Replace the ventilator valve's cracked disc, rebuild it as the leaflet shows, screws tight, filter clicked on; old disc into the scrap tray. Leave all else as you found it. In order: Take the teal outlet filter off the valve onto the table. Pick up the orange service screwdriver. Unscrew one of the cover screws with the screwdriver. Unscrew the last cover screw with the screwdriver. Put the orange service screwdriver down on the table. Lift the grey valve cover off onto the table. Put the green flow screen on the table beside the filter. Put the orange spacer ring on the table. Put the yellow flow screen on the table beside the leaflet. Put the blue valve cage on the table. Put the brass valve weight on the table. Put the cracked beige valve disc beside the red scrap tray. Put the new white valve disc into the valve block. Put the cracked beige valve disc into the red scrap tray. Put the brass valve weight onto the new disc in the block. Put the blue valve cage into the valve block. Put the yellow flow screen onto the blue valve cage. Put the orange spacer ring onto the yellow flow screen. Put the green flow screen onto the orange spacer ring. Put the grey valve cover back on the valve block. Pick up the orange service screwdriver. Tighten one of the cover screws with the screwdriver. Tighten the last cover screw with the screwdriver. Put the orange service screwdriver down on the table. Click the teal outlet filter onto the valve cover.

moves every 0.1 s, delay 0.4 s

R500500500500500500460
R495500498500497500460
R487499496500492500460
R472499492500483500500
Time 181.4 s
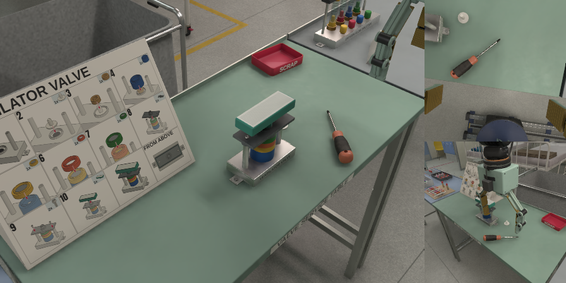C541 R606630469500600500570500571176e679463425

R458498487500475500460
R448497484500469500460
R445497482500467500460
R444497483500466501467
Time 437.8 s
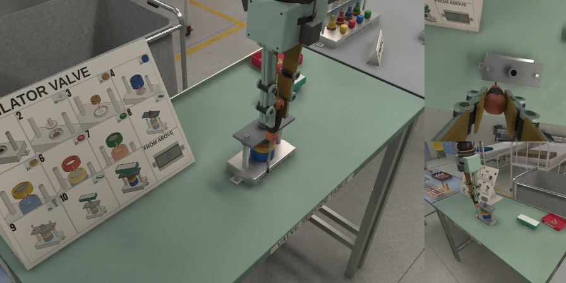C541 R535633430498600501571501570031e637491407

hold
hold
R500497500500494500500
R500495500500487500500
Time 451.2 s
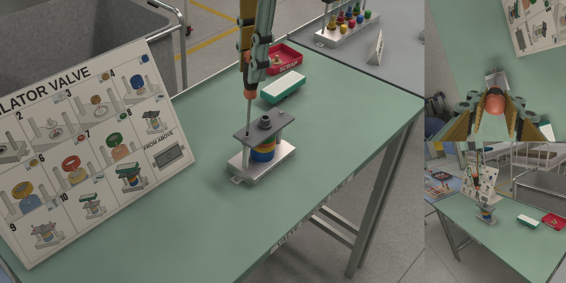C541 R522610434500600500481500598031e633495408

R499503501500544500500
R499503501500545500500
R500503501500545500500
R499503501500544500500
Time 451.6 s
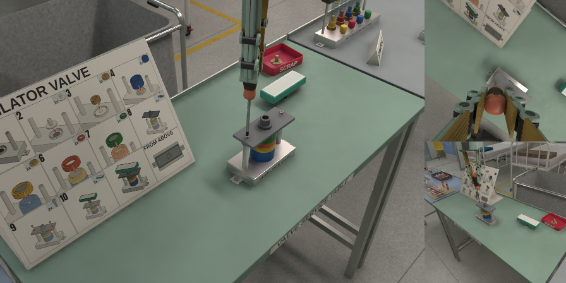C541 R522610434500600500541500591031e633495408

R500503501500544500500
R500503500501544500500
R500503501501544500500
R500503501500544500500
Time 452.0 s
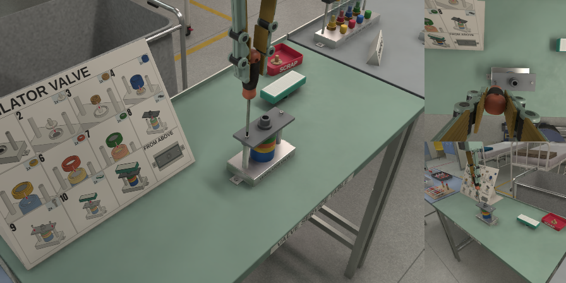C541 R521610435500600500587500549031e632496409

R500503501500544500500
R500503501500544500500
R501503500501544500500
R501503501501544500500
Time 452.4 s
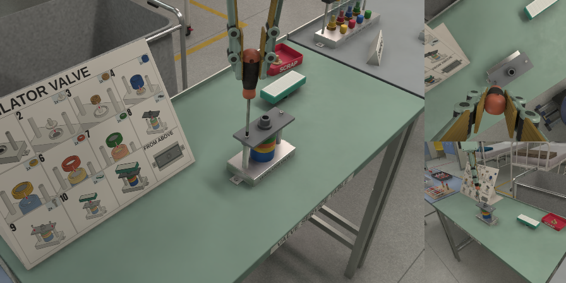C541 R521610435500600500599500490031e632496409

R501503501500544500500
R500503501500533500500
R500503501500517500500
hold
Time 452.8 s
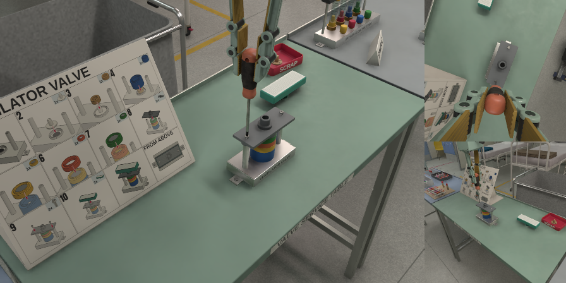C541 R522610435500600500575500434031e633495409

hold
R500502500
R500498500
R500495500501498500500
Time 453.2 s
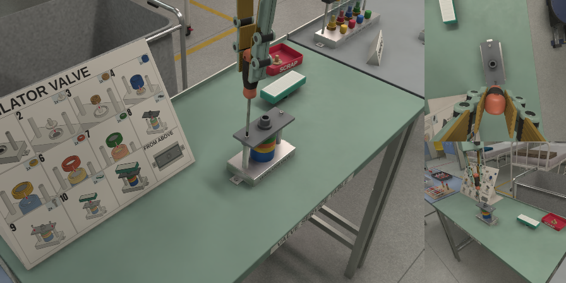C541 R522610435500600500545500411031e633495409

R499494500500483500500
R500497500500467500500
R500500500500458500500
R501500500500457500500
R500499500500457500500
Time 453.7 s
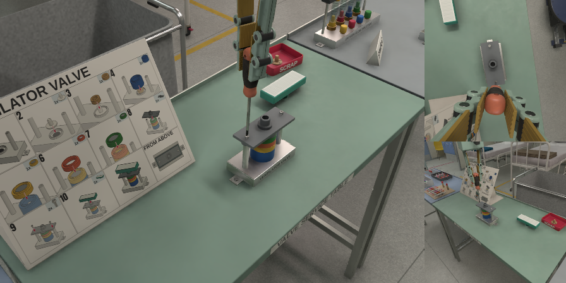C541 R522609435500600500553500415031e633495409

R500500500500457500500
R500500500500457500500
R501500500500457500500
R500499500500458500500
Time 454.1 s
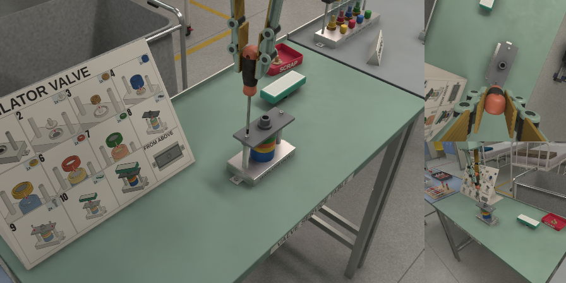C541 R522609435500600500592500461031e633495409

R500500500500457500500
R500500500500457500500
R500500500500457500500
R500499500501457500500
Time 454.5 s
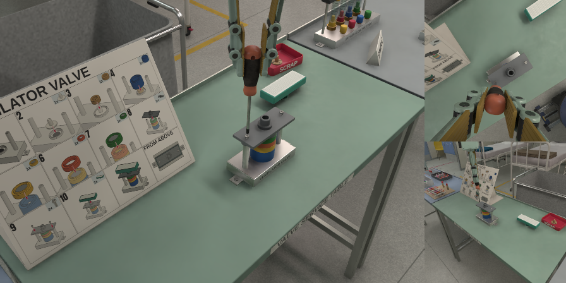C541 R522609435500600500598500522031e633495409

R500500500501457500500
R501500499500457500500
R501500500500457500500
R500499500500457500500
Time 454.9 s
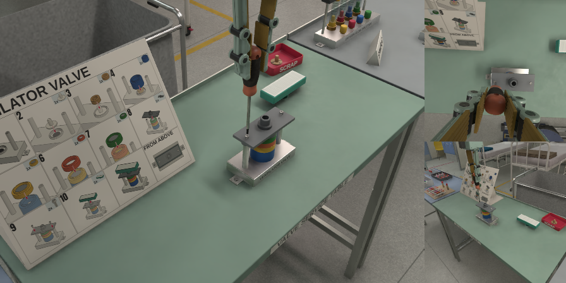C541 R522609435500600500567500574031e633495409

R500499500500457500500
R500500500500457500500
R500500500500457500500
R500500500500457500500
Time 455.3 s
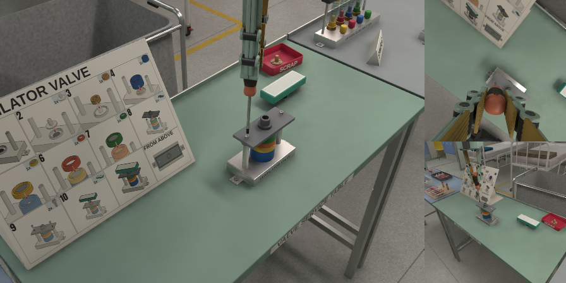C541 R522609435500600500511500599031e633494409

R500500500500457500500
R500500500500457500500
R500500500500457500500
R501500500500457500500
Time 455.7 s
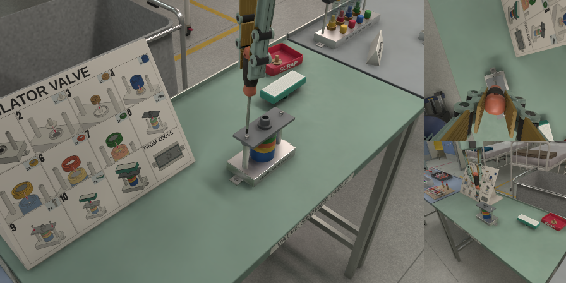C541 R522609435500600500451500587031e633495409

R501500500500457500500
R500499500500457500500
R500499500500457500500
R500500500500457500500
